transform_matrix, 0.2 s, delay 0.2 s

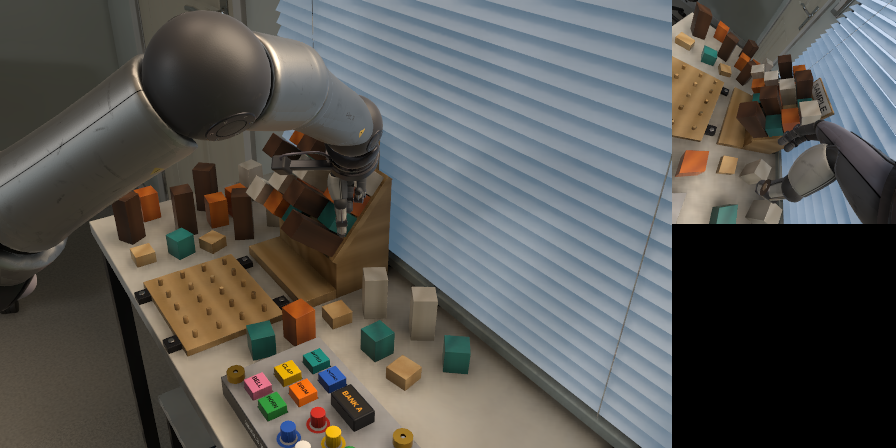R 518 -85 927, -1 0 -100, 59 81 -1, 52, tips 13 7 104, 20 72 106, 5 72 105, -9 33 55. Base. Camera 73 -740 1390, 47 71 -51, 83 -55 0
matrix: -0.807 0.590 -0.008 0.518 0.590 0.807 -0.002 -0.085 0.005 -0.006 -1.000 0.927; gripper: 0.052; thumb: 0.013 0.007 0.104; index: 0.020 0.072 0.106; middle: 0.005 0.072 0.105; ring: -0.009 0.033 0.055
base: 0.000 0.000 0.000

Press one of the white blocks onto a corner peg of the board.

matrix: -0.868 0.497 0.001 0.583 0.497 0.868 0.003 -0.072 0.001 0.003 -1.000 0.858; gripper: 0.049; thumb: 0.013 0.008 0.104; index: 0.020 0.071 0.106; middle: 0.005 0.070 0.105
